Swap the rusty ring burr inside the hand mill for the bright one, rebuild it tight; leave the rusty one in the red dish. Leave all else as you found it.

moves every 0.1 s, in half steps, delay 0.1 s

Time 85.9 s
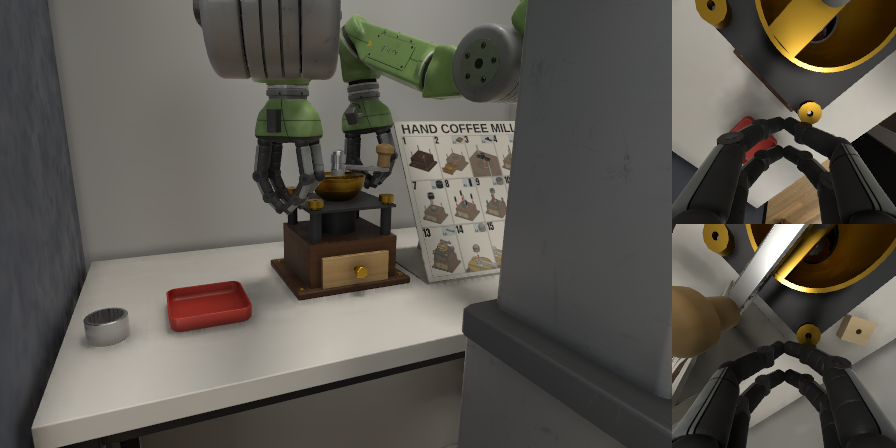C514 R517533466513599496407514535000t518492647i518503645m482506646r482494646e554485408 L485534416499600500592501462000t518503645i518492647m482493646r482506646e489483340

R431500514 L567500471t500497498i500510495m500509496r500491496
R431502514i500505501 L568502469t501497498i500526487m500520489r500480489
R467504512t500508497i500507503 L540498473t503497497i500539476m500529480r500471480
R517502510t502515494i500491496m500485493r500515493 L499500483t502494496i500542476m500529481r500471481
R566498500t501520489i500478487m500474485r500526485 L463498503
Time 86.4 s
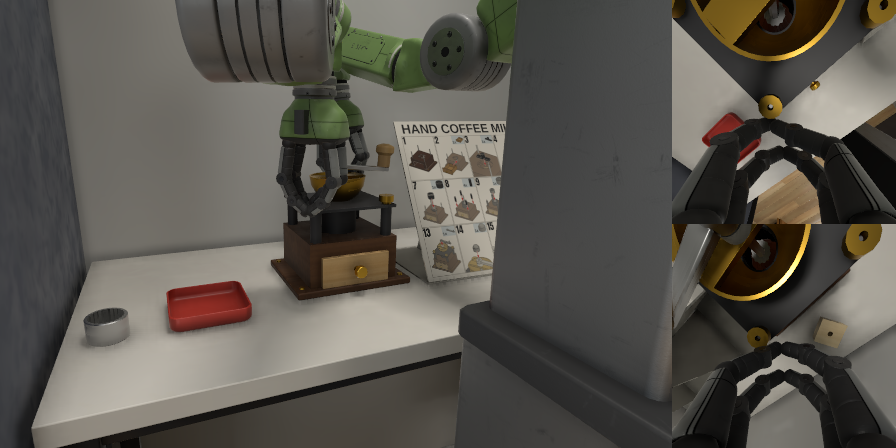C514 R507533471514599495407515534000t518493646i518504644m482506646r482494646e547482414 L492534409500600500593500463000t518495640i518489648m482495645r482505645e490483333

R585498480t500523487i500473484m500470481r500530481 L440498524t500491495i500535478
R559500466 L450498535i500535478
R517500464t500523487i500474484 L478498531t500490495m500529482r500471482
R472500485i500474484 L518500509
R444500508t500520489i500478487m500475484r500525484 L546500486i500536478
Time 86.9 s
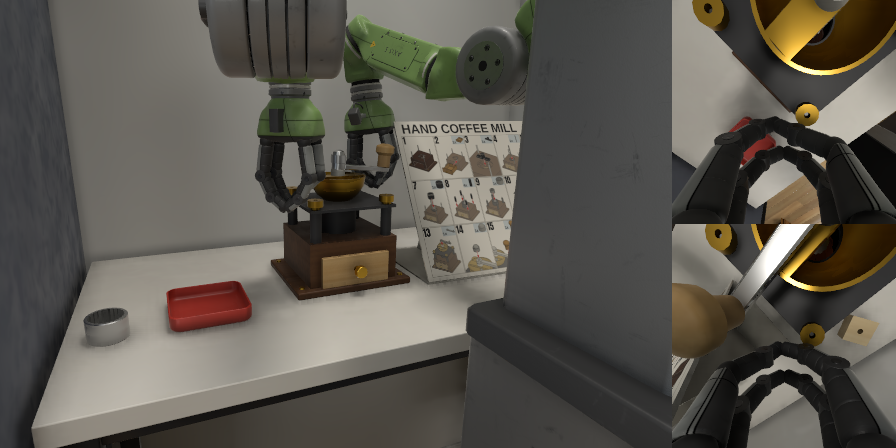C514 R518533466513599496407513535000t518493647i518501643m482505645r482495645e555486408 L485533416500600500592500462000t518495640i518489648m482495645r482505645e490483340

R430500518t500514493i500489494m500484491r500516491 L562500472t500495498i500528485m500521488r500479488
R432502515t500508496i500501500m500494497r500506497 L564500471t500504502i500520491m500511494r500489494
R469506512t500505497i500505502m500499499r500501499 L540496473t502503501i500532483m500520488r500480488
R520500513t502510495i500493496m500487493r500513493 L500498481501504498500t502497498i500541475m500528481r500472481
R567498501t501519489i500481489m500475485r500525485 L463498503t501492496m500528482
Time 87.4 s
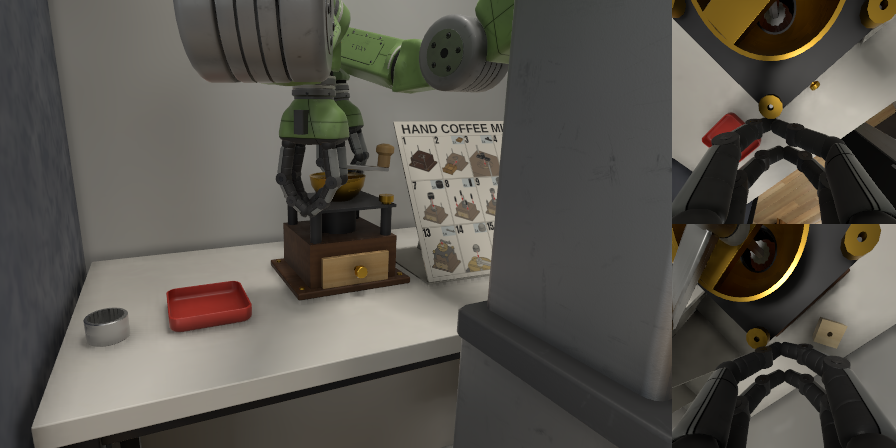C514 R507533471514599495407515534000t518493646i518502643m482506645r482494645e547482414 L492534409500600500593500463000t518496640i518489648m482495645r482505645e490483333

R583498480t501523487i500476485m500471481r500529481 L438498525i500535478m500528482r500472482
R557500464i500476486m500471482 L450498535t500489494i500535478
R516500465t500523487i500476486r500529482 L478500531m500529482r500471482
R473500483t500524487i500476486 L517500510
R445500506t500521488i500479488m500475485r500525485 L546500486i500536477
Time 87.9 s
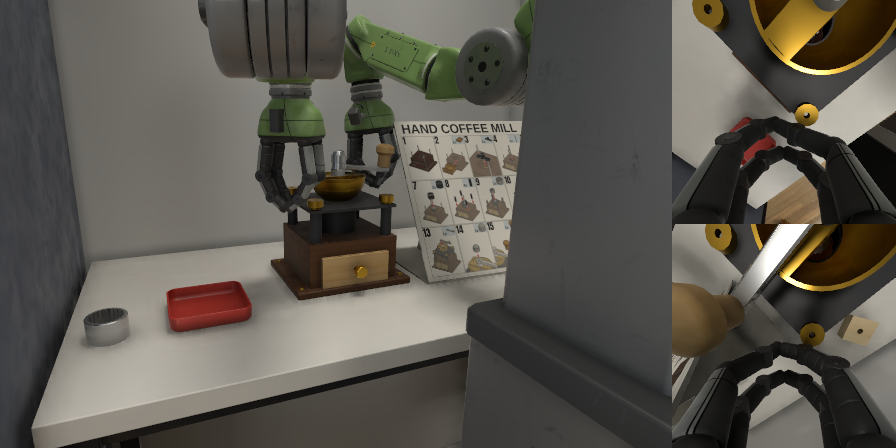C514 R517533466513599496407513535000t518492647i518500642m482505645r482495645e554486408 L485534416500600500592500462000t518495640i518489648m482495645r482505645e490483340

R432498519t500514493i500490495m500484492r500516492 L563500470t500495498i500528485m500521489r500479489
R434504516t500508496i500501501m500495497r500506497 L565500470t500504502i500519491m500511495r500489495
R469506512t501506498i500506503m500499500r500501500 L539496475t502503502i500532484m500520489r500480489
R518502513t502511495i500494497m500487494r500512494 L499500483t501496498i500541476m500528482r500472482
R566498500t501519489i500481488m500475485r500524485 L463498503t500492495r500471481
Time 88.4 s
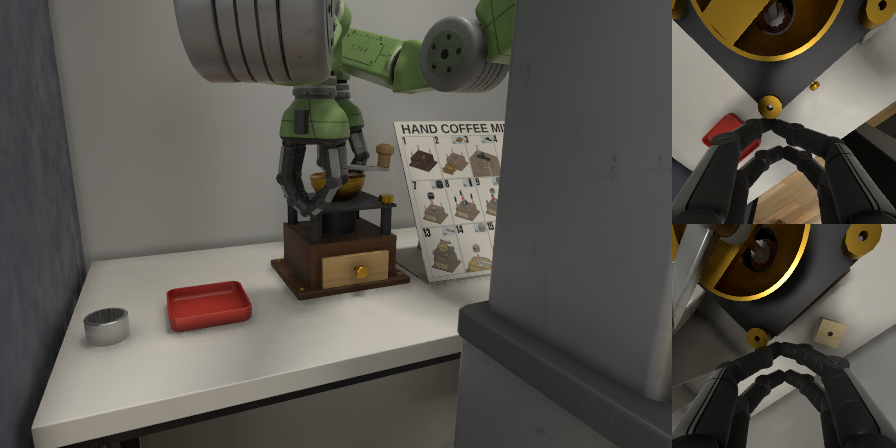C514 R507533471514599495407515534000t518493647i518502643m482506645r482494646e547482414 L492534409500600500593501463000t518496641i518489648m482495645r482505645e490483333

R584498478t500523486i500476484m500471481r500529481 L439498523t500489494m500529482
R558498467i500476486 L449498534
R519500469i500476486m500472482 L476500528r500471482
R472500488t501524486r500529482 L517500506
R445500509t501521488i500480488m500475485r500525485 L545500483
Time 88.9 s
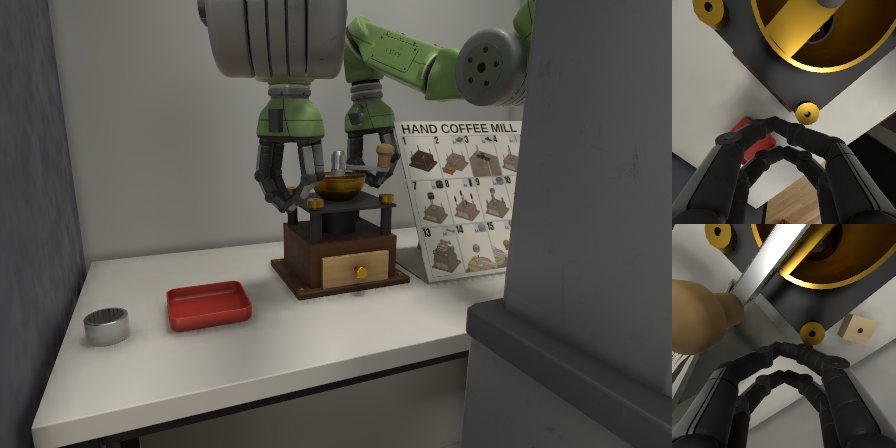C514 R518533466513599496407513535000t518493647i518501642m482505645r482495645e554487408 L485534415500600500592500462000t518495641i518489648m482495645r482505645e490483339

R432498519t500514493i500490495m500485492r500516492 L562500472t500495497i500528484m500521488r500479488
R434502516t500508497i500501501m500495498r500506498 L563500470t500503502i500519492m500511495r500489495
R469502512t500509496i500499500m500494497r500507497 L538500476t501507503i500520492m500510495r500490495
R519500511t501515492i500486493m500481490r500519490 L499500486t501497498i500533482m500521487r500479487
R565498498t501523486i500475484m500471481r500529481 L462500505t501489493i500541475m500529481r500471481
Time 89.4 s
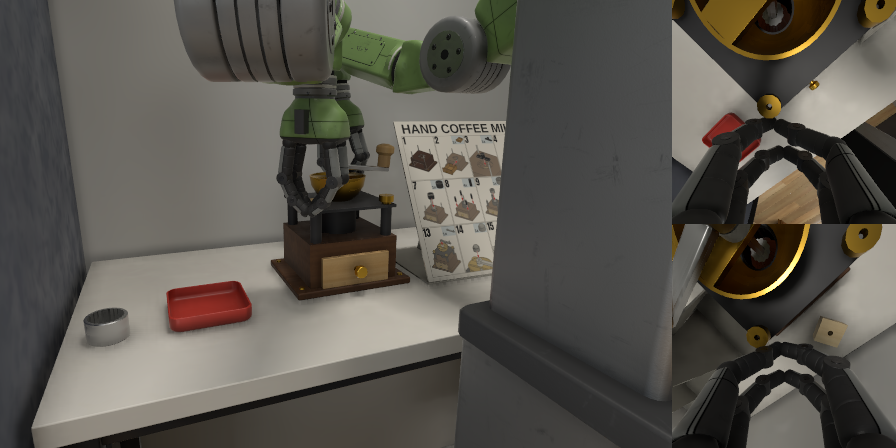C514 R507533471514599495407515534000t518493647i518502643m482506645r482495645e547483414 L492534409500600500593501462000t518499642i518490648m482495645r482505645e490483333

R584498478i500475485m500471482 L438498525i500534478m500529482
R559500466m500471482 L450498533t500487493i500534478
R519500469t500524486 L479498527r500471482
R474500489r500529482 L517500506
R445498509t500521488i500479488m500475485r500525485 L544500485t500490495i500531481m500525485r500475485
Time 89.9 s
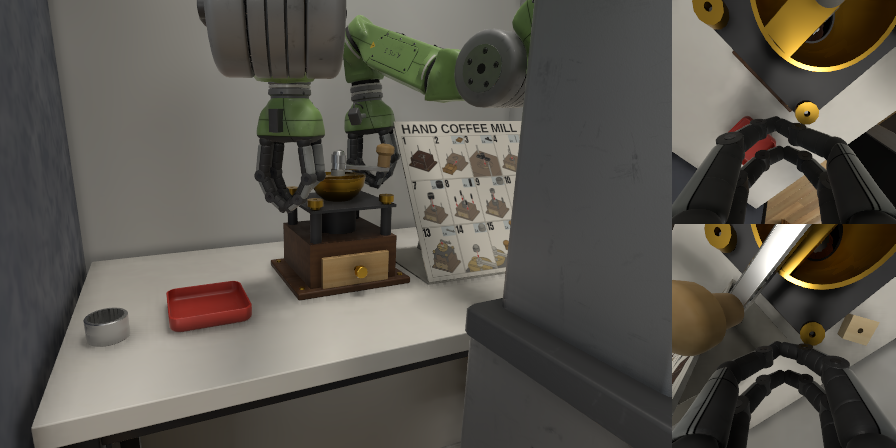C514 R518533466513599496407513535000t518493647i518501642m482505645r482495645e554487408 L485534415500600500592500462000t518497641i518490648m482495645r482505645e490483339

R432498519t501514493i500489495m500484492r500516492 L561500474t500497499i500521489m500516492r500484492
R434502516t501508496i500501500m500494497r500506497 L565500470t501506503i500512495m500506498r500494498
R469504512t501509496i500499500m500493497r500507497 L538502476t502508503m500506497r500494497
R517500510t501517491i500486493m500481490r500519490 L499500486t501497497i500530485m500518489r500482489
R563498497t500524486i500475485m500471482r500529481 L459500505t500486491i500542475m500529481r500471480
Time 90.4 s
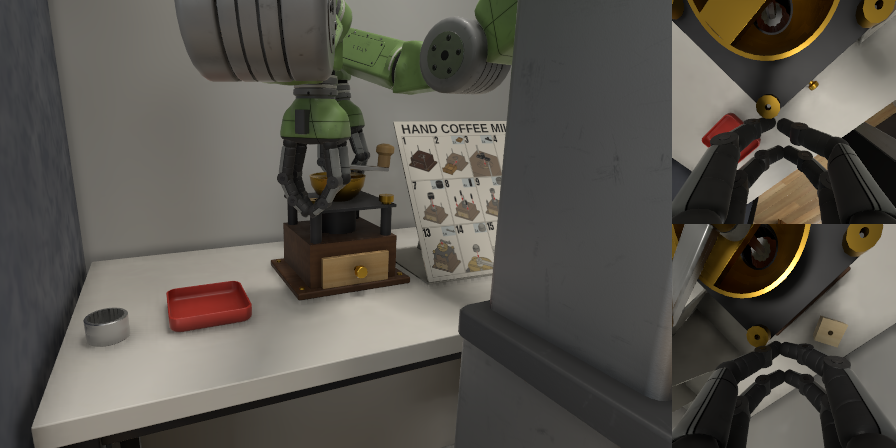C514 R507533471514599495407515534000t518492647i518502643m482506645r482495645e547483415 L492534409500600500593501462000t519501643i518491647m482495645r482505645e490483333

R582498477t500524486m500471482r500529481 L438498525i500533479r500471481
R559500466t500524486m500471482 L450498533r500472482
R519500469r500529482 L479498527t500485492r500472482
R476500490i500476486 L517500506i500533479r500471482
R447500510t500521488i500479488m500475485r500525485 L544500485t500488493i500529482m500525485r500475485
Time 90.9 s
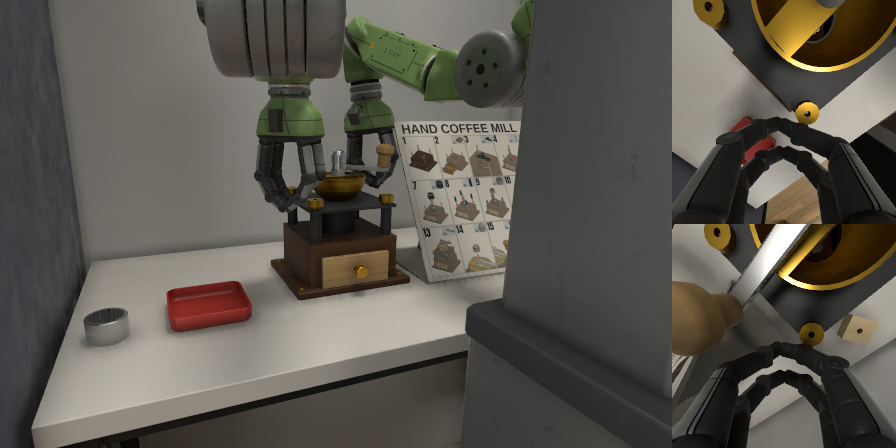C514 R518533466513599496407513535000t518492647i518500642m482505645r482495645e554487408 L485534415500600500592500462000t519500642i518491647m482495645r482505645e490483339

R432498519t500515493i500489495m500484492r500516492 L562500472t500495497i500520490m500516492r500484492
R434502516t500508496i500501500m500494497r500506497 L565502470t500505502i500511495m500506497r500494497
R471502513t501508497i500499500m500493497r500507497 L540500477t501502501i500523489m500514492r500486492
R520500510t501516492i500487493m500481490r500519490 L499502486t501497498i500529486m500518490r500482490
R563500496t501524486i500476485m500471481r500530481 L457500504t500495498i500522490m500516492r500484492
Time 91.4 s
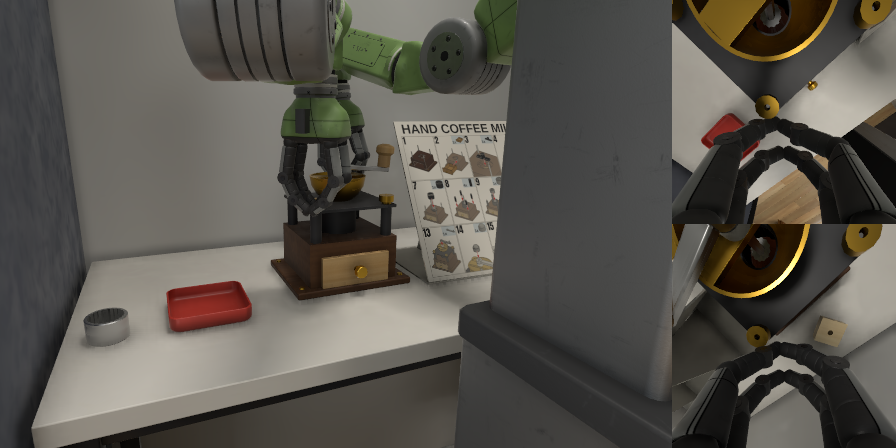C514 R507533471514599495407514534000t518493647i518502643m482505645r482494645e547483415 L492534409500600500593501462000t518500642i518491647m482495645r482505645e490483333

R580500481t500524486 L435498521t500493497i500521489m500517491r500482491
R557498479m500471482 L448498520t500492497i500523488m500519491r500481490
Ri500476486 Lt500490496i500524487m500520490r500479489
Li500526486m500522489r500478489
Rt500521488i500480489m500475485r500525485 Lt500492497i500523488m500518491r500481491
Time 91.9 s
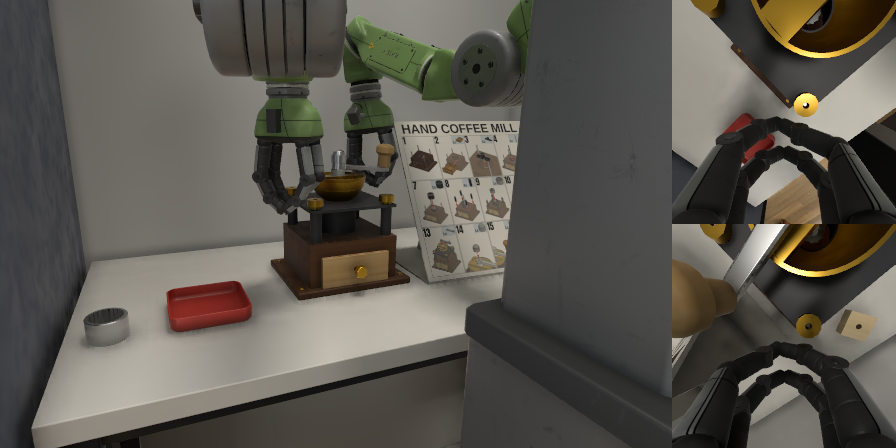C514 R519533469513599495407513535000t518493647i518501642m482505645r482495645e554487410 L483534412500600500592500462000t518500643i518491648m482495645r482505645e490482336

Rt500514493i500489495m500484492r500516492 Lt501500500i500513494m500508496r500491496
Rt500507496i500499500m500494497r500506497 Lt500504502i500506498m500502499r500498499
Rt500503498i500503502m500499499r500501499 Lt500504501m500502499r500498499
Ri500503502m500499499 L504498498t500503501i500505498m500502499
Lt500502500i500505497
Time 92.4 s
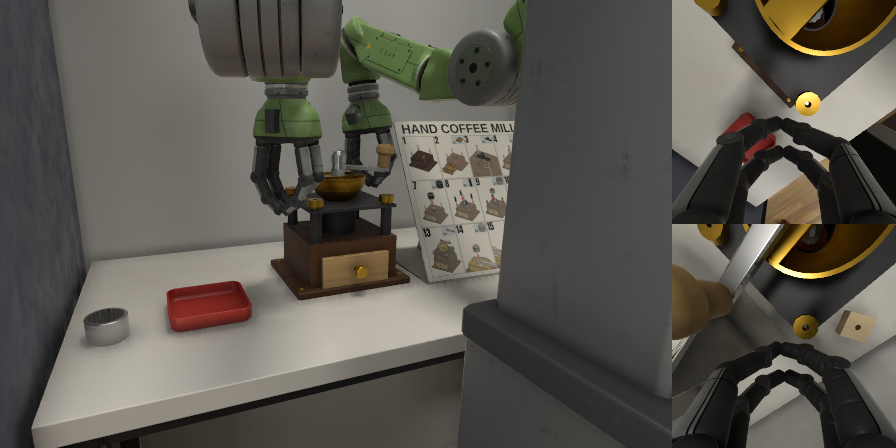C514 R519533468513599495407514535000t518491647i518504644m482507645r482493646e554487410 L483534412500600500592500462000t518504644i518491648m482493646r482506646e490482336

Ri500502501 L501500498
hold
hold
R502500485 L500498512
R500498477i500499500 L505498519t500506502i500500501m500498501r500502501
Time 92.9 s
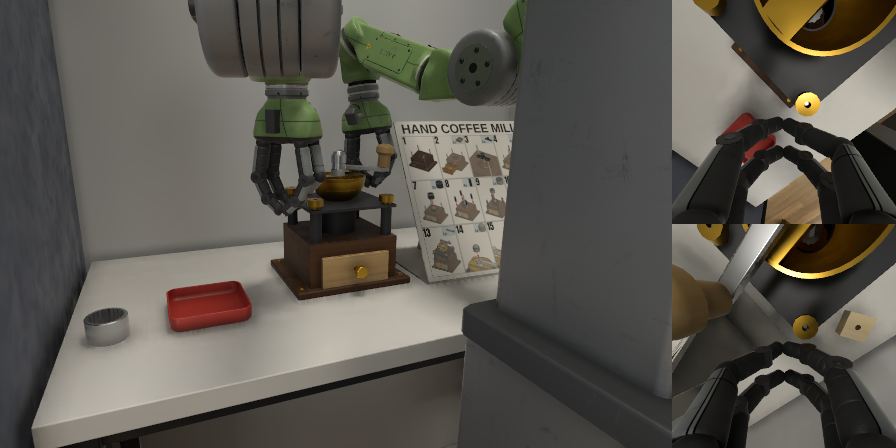C514 R518533468513599495407514535000t518493646i518506645m482507645r482493646e554487409 L483534413500600500592500462000t518505644i518492647m482493646r482506646e489482337

R480498487e488492500 L526498507t500504502i500501501m500500501r500501501
R451500507e469478521 L552500485
R431500517 L568500473m500502500r500499500
R432502515t500505498i500506502r500503499 L568500473t502508505r500498500
R468504513m500497499 L531500479t501500499i500517492m500510494r500489494
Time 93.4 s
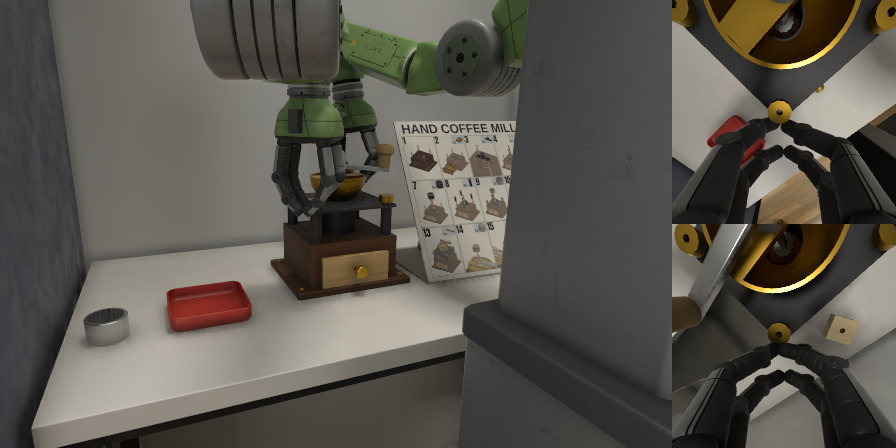C514 R508533470514599495407515534000t517491647i518503644m482507645r482493646e547482414 L493534410499600500593501462011t518507646i518480651m482493647r482507647e490483334

R514500511t502511494i500491495m500486493r500514493 L494500487t500488493i500537482m500522488r500478487
R560498497t501518490i500478487m500475486r500525485 L457500504t500482488i500547472m500530480r500470479
R581496479t501521488i500473484m500471482r500529482 L439496523t500485491i500532479m500529481r500471481
R560498467t500521488r500529482 L452496532t500485492i500531480
R522498469t500522488 L481500528m500528482
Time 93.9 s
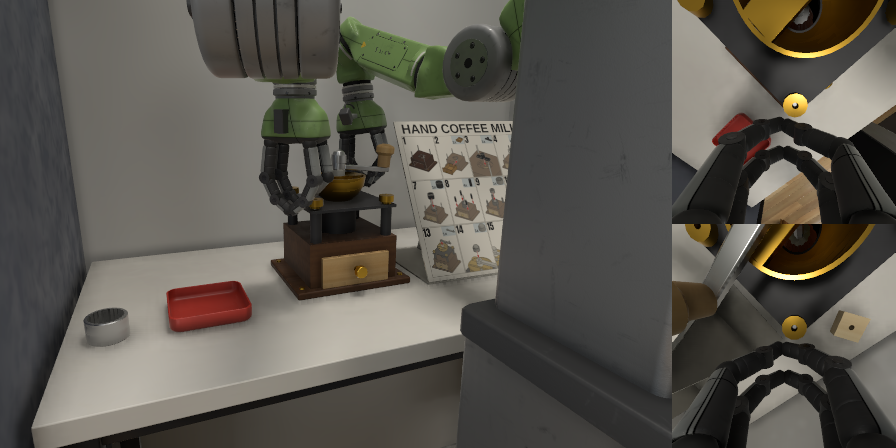C514 R519533468512599496407513535000t518494645i518504643m482505645r482495645e555486409 L484533413500600500592500462000t518503643i518494646m482495645r482505645e490482337

R477500488i500473484m500472483 L518500509t500488494i500527483m500525485r500475485
R444500511t500516492i500481490m500480489r500521489 L546500486t500495497i500518490m500515491r500485491
R429500520t500509495i500492497m500489495r500511495 L564500471t501503501i500509496m500505497r500495497
R432502515t500504498i500504502m500499500r500502500 L570502470t501508503i500511495
R472502511t501506497i500499500m500493497r500507497 L541502476t502502501i500525487m500517490r500482490
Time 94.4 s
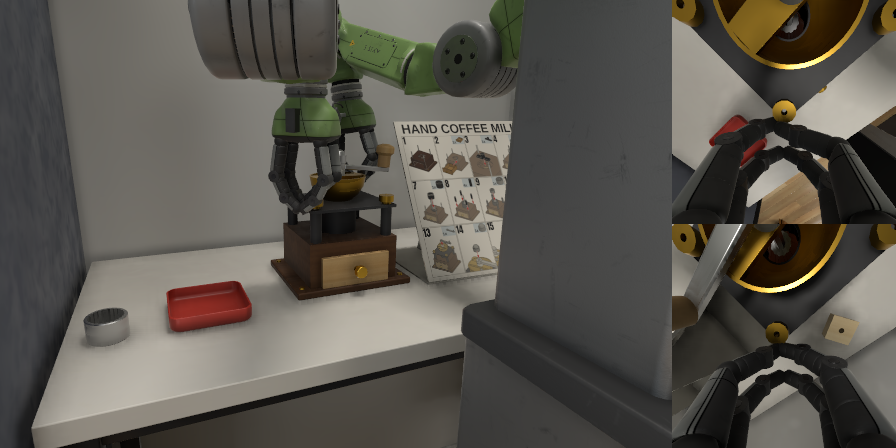C514 R507533470514599495407515534000t517493646i518501643m482506645r482494646e547483414 L493534410499600500593501463000t518502642i518491647m482494645r482506645e490483334

R519500511t501515492i500486492m500481489r500519489 L497500486t501488493i500534479m500528482r500472482
R562498498t500523487i500475484m500470481r500530481 L453498504t500485492r500472482
R577498477 L432498524
R557500464t500524487 L447498533t500486493i500531480r500472483
R519498469 L479500527m500528484
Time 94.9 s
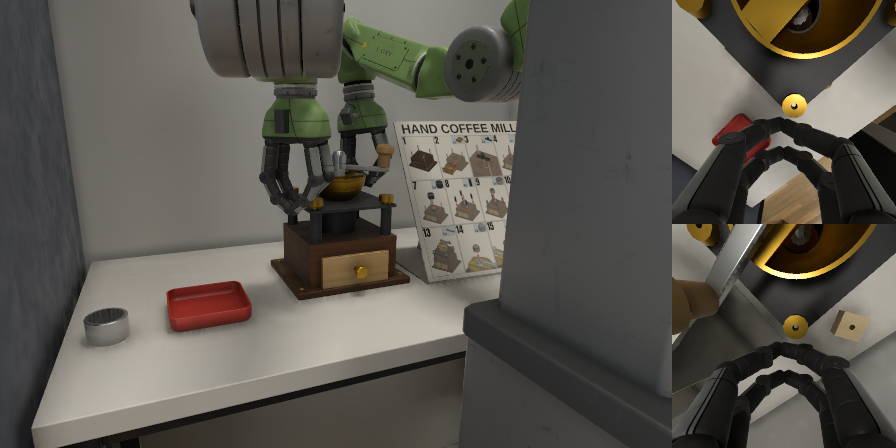C514 R519533468512599496407513535000t518493647i518502643m482505645r482495645e555487409 L484534413500600500592500462000t518502642i518494646m482495644r482505644e490482337

R477498488 L519500507
R449500511t501517491i500483492m500479489r500521489 L549500485t500492497i500524486m500520489r500480489
R432502519t501511494i500494497m500489495r500511494 L563498473t500499500i500514493m500510495r500489495
R434504516t500505497i500504502m500499499r500502499 L568502469t501505502i500515493m500508495r500491495
R469504512t500507497i500499500m500493497r500507497 L541502476t502500500i500529484m500520488r500479488
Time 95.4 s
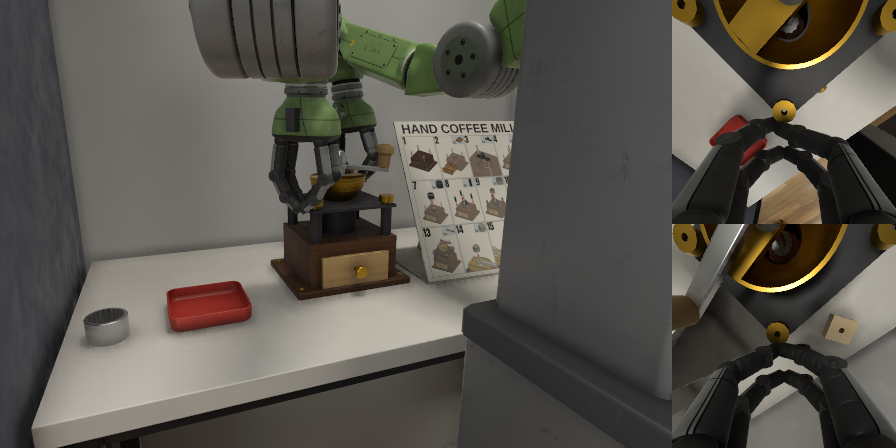C514 R507533470514599495407515534000t518493646i518501643m482506645r482494646e547483414 L493534410499600500593501463000t518501641i518491648m482494645r482505645e490483334

R519500511t501515492i500486493m500481490r500520489 L496500488t501489494i500534478m500528482r500472482
R561498495t501523486i500475484m500470481r500530481 L452498506i500532479
R577498477m500471482 L432498524m500528483
R557500464t500524486i500476485 L448498531t500488494i500532479r500472482
R520498470 L480500525
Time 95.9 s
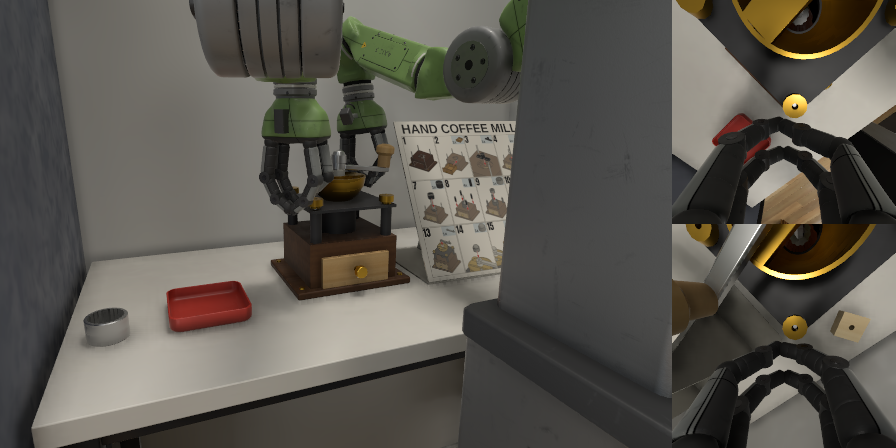C514 R519533468512599495407513535000t518493647i518501643m482505645r482495645e555487409 L484534413500600500592500462000t518501641i518493647m482495644r482505645e490482337

R477498488e487488502 L519500507
R447500510t500518491i500483492m500479489r500521489e467474524 L549500485t500494498i500525486m500520490r500480489
R432500519t500511495i500494498m500489495r500512495 L563500473t500501501i500515492m500510495r500489495
R434504516t500505498i500505503m500499500r500502500 L568502469t501506503i500516493m500509496r500491496
R469504512t501507497i500500499m500493497r500508497 L540502477t502500500i500529484m500520488r500479488
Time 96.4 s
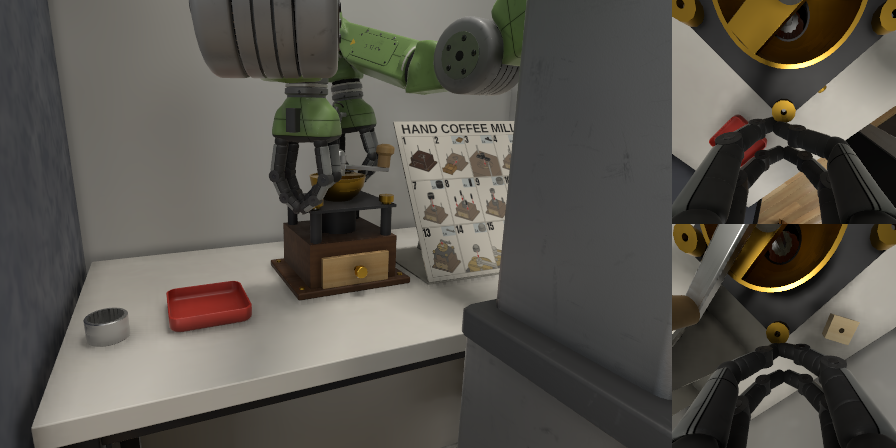C514 R507533470514599495407515534000t517493647i518501643m482506646r482494646e547482414 L493534410499600500593501463000t518500641i518491648m482494645r482505645e490483334

R519500511t501516492i500486492m500481489r500520489 L496500488t501489494i500534478m500528482r500472482
R561498495t500524486i500475484m500470481r500530480 L452498506
R578498475 L433498522r500472482
R557500464r500529481 L448498531m500528483
R520500470i500475485 L479500527t500488494
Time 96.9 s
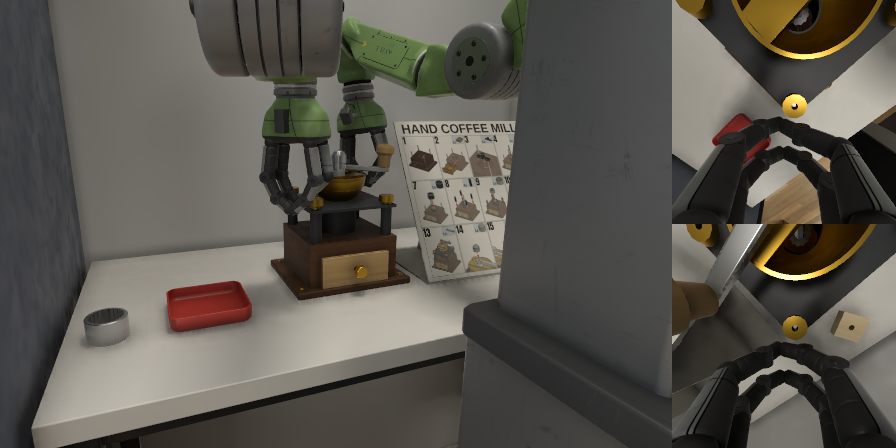C514 R519533467512599496407513535000t518493647i518502643m482505645r482495645e555486409 L484534413500600500592500462000t518500641i518493647m482495644r482505645e490482337

R476500490 L519500507i500533478
R449500511t501518491i500483492m500479489r500521488 L549500485t500494498i500525486m500520489r500479489
R432500519t501512494i500494497m500489494r500512494 L563500473t500501501i500515492m500510495r500489495
R432504515t500505497i500505502m500499499r500502499 L568502469t501506503i500516493m500509496r500491496
R469502512t500508497i500499500m500493497r500507497 L541504476t502501500i500529484m500519488r500480488
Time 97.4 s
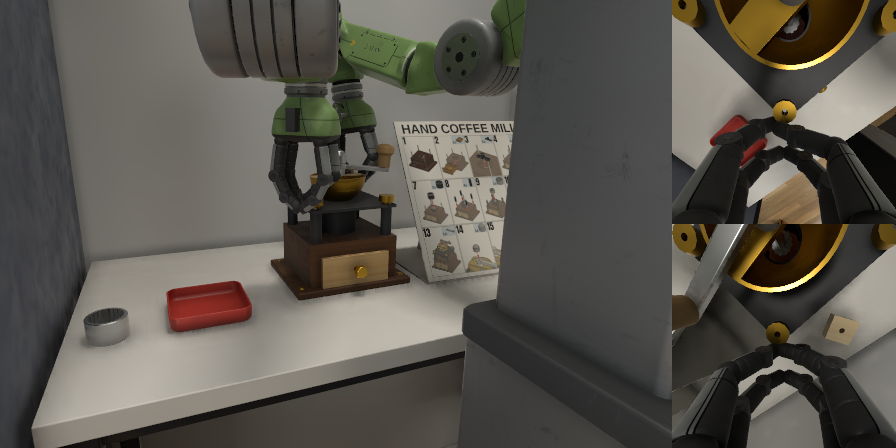C514 R507533470514599495407515534000t518493647i518501643m482506645r482494646e547482414 L493534410499600500593501463000t518500641i518491648m482494645r482505645e490483334

R520500510t501516492i500486493m500481490r500519489 L496500488t501491494i500534478m500527482r500473481
R563498496t501523486i500475484m500470481r500530480 L453498504t500489494r500472482
R578498480t500523486m500471482r500530481 L434496520t500489495i500532479
R553498478 L449498518m500527483
R520498491t500524486i500475485 L477500507m500528483
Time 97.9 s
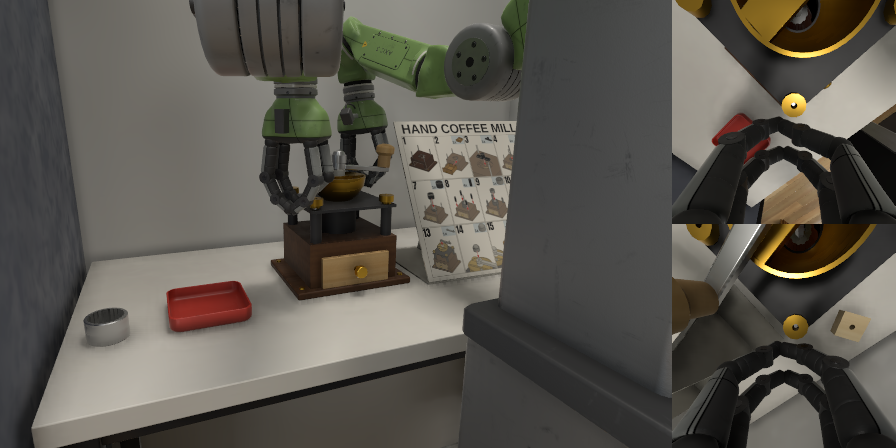C514 R519533468512599495407513535000t518493647i518502643m482505645r482495645e554486409 L484533412500600500592500462000t518500640i518493647m482495644r482505645e490482336

Li500533479r500472483
Rt500518490i500483491m500479488r500521488 Lt500495498i500525485m500520489r500480489
R501500498t500510495i500493497m500489495r500512495 Lt500502501i500515492m500510495r500490495
Rt500503498i500502501m500499499r500502499 Lt500508504i500505498m500501500r500499500
Ri500502501m500499499r500502499 L502498497t501508503m500501500r500499499
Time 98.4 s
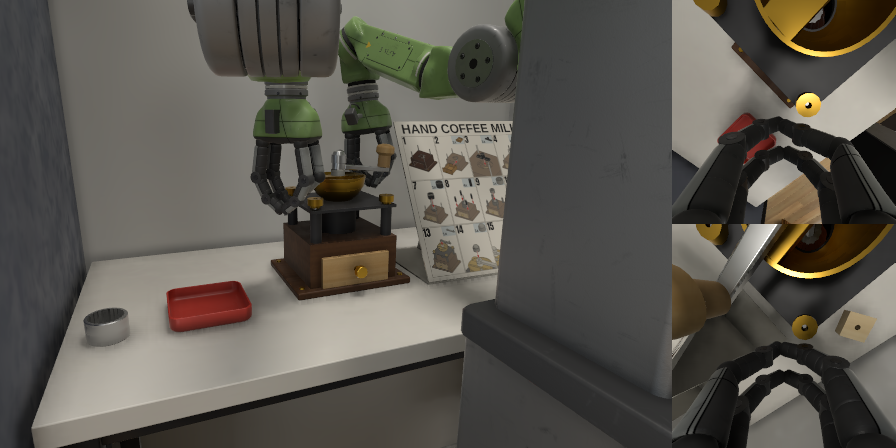C514 R518533469513599495407514535000t518492647i518503643m482506645r482494646e554485410 L483534413500600500592500462000t518503642i518493648m482494645r482506645e490482336

Rt500503498i500502501 Li500504498m500501500r500499499
Rr500502499 Lt500503501m500501499
Lt500497499i500508496m500506497r500493497
L500500500t500489495i500519489m500518490r500481490
R498500499 L498500499t500487493i500521487m500520488r500479488
Lt500495497i500511494m500510495r500490495
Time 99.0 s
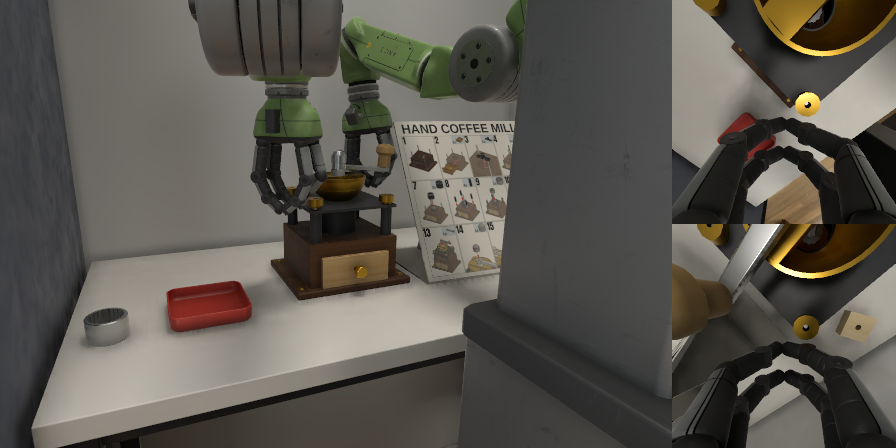C514 R518533469513599495407514535000t518492647i518505644m482507645r482493646e554485410 L483534413500600500592500462000t518507643i518497646m482495644r482505645e490482336

R501498498 Lt500502501i500501500m500499500r500501500
Lt500503501i500499500
Rm500497499
Rr500503498 Li500501500
Ri500499500 Lt500491496i500513493m500513494r500487493
Lt500483491i500524484m500523486r500476485
Rr500503499 Lt500482490i500526482m500525484r500475483
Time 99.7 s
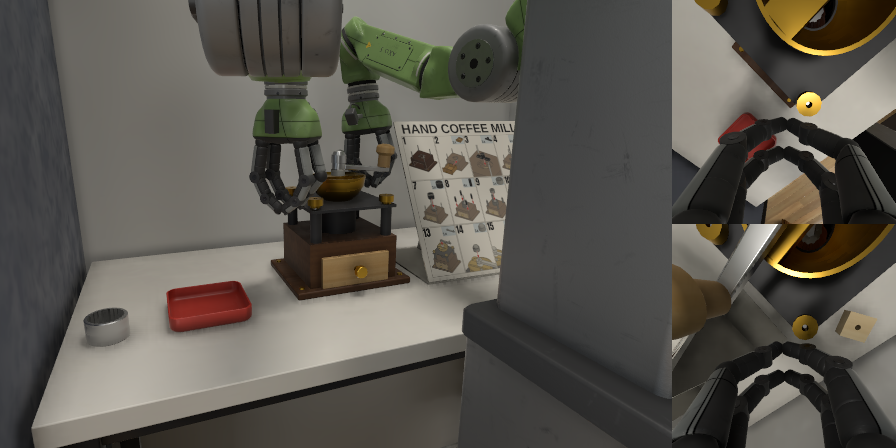C514 R518533469513599495407514535000t518492647i518505644m482507645r482493645e554485410 L483534412500600500592500462000t518507643i518497645m482495643r482505643e490482336

Lt500490495i500516491m500515492r500484492
Lt500498499i500506497m500505498r500495498
Lt500503501i500498501m500497501r500502501
Lr500502501
hold
Rr500504499 Lt500496498i500506497m500506497r500494497
Rm500497499 Lt500487494i500518489m500518490r500482490
Lt500481490i500526482m500526484r500474483
Lt500488494i500518489m500518490r500482490
Lt500496498i500508496m500508497r500492497
Lt500503501i500498501m500497501r500502501
Lt500504501i500498501m500497501r500503501
Li500498501
Lt500499499i500502499m500502499r500498499
Lt500489495i500515492m500515493r500485492
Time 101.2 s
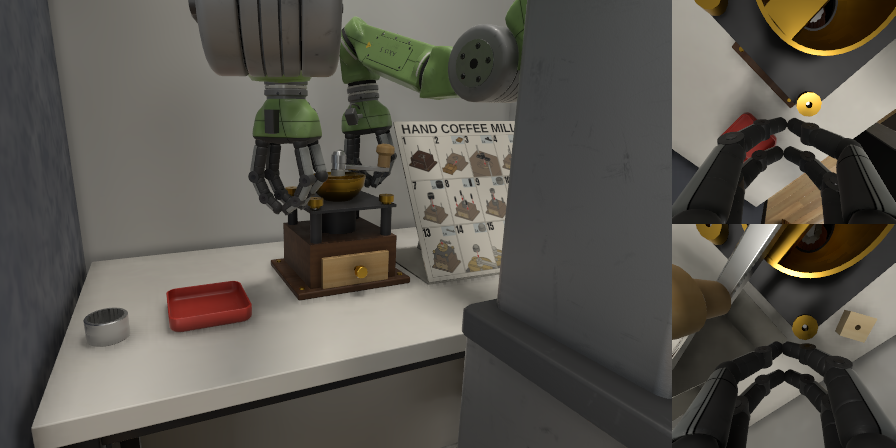C514 R518533469513599495407514535000t518492647i518505644m482507645r482494646e554485410 L483534412500600500592500462000t518510643i518496645m482493644r482507644e490482336

Lt500481491i500526484m500526485r500474485
Lt500485493i500521487m500521488r500479488
Lt500493497i500511494m500511495r500488495
Rt500504498 Lt500501500i500501499m500501500r500499500
Rm500496499 Lt500503501i500498501m500497501r500502501
Lt500503501m500498501
Rt500503499
Lt500493497i500510495m500510495r500490495
Lt500484493i500522487m500522488r500478488
R500500496 L502500501t500481491i500526483m500527484r500474484
R504498486 L502498513t500489495i500516491m500517492r500484492
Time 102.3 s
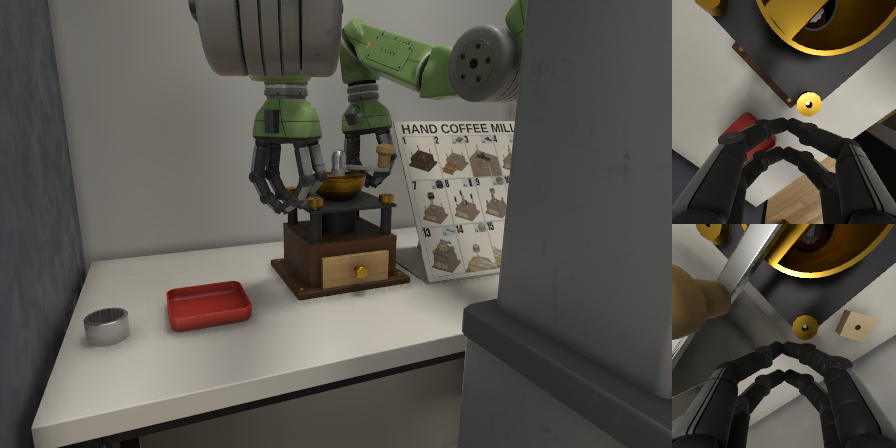C514 R518533469513599495407514535000t518493647i518505644m482506646r482494646e554486410 L483534412500600500592500462000t518508643i518497644m482494643r482505643e490482336

R501498479 L506498518t500497499i500507497m500507498r500494498
R476498493 L527498505t500503501i500498501m500498501r500502501
R449500511 L553500483r500502501
R432500519 L571500473t501502500i500506497m500505497r500495497
R438500516 L568500474t501499498i500521488m500517490r500483490
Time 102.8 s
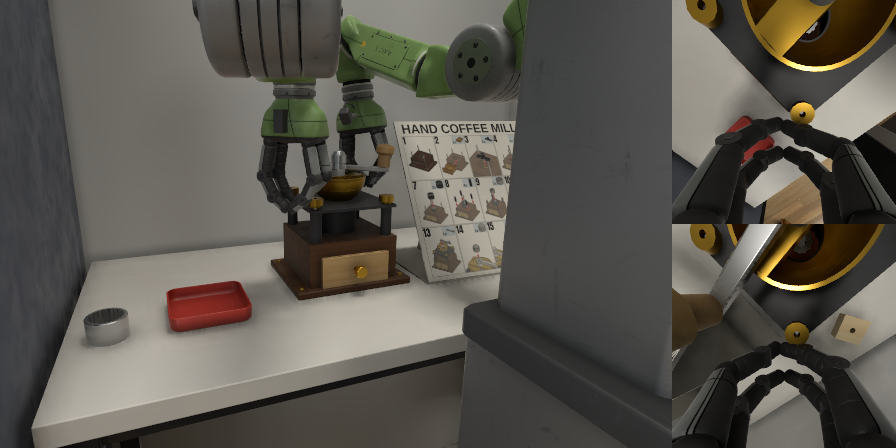C514 R512533469513599495407514535000t518492647i518503644m482506646r482494646e549484412 L489534412499600500593501462000t517503641i518491647m482493644r482507644e490483335

R477498514t501509496i500494498m500490496r500510496 L531500479t501487492i500532480m500526483r500474483
R523500509t501516491i500482490m500479488r500522488 L487498490t500485492r500474484
R561498493t501522487i500473483m500470481r500530481 L446498507t500485493i500526483m500525485r500474485
R574498475t500522487i500473483 L432498524t500484493i500527483m500526485
R555498468r500529481 L451498531t500484493r500474485
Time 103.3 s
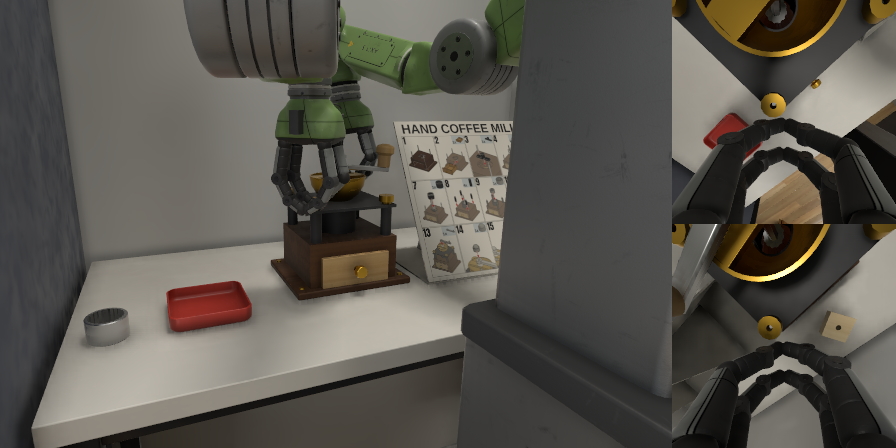C514 R514533470513599495407514535000t518494646i518504644m482505645r482495645e553485411 L487534411500600500592500462000t518506642i518496644m482495643r482504643e490482335

R519500476i500473483 L485498524i500528483m500527485r500474485
R477500495m500472482 L525500506
R448500513t500515492i500482490m500481489r500520488 L552500485t500492496i500520489m500518491r500483491
R432500519t500508496i500493497m500491495r500510495 L566500472t500501500i500511495m500508497r500492497
R439500519t500501499i500501501m500499499r500501499 L569500472t501505501i500514493m500508496r500491496
